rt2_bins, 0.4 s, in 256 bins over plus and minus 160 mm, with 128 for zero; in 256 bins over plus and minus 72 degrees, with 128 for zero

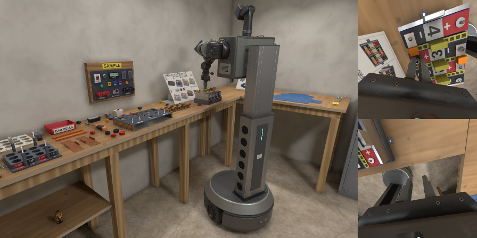R 501 -290 1033, 0 0 -100, 38 -92 0, 27. L 592 -44 976, 0 0 -100, -99 13 0, 9. Base. Camera -1140 1154 1321, 84 -44 -30, -46 -89 0

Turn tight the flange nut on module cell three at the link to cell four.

0 128 128 128 128 128 128 193 128 127 128 128 128 128 199 128 128 128
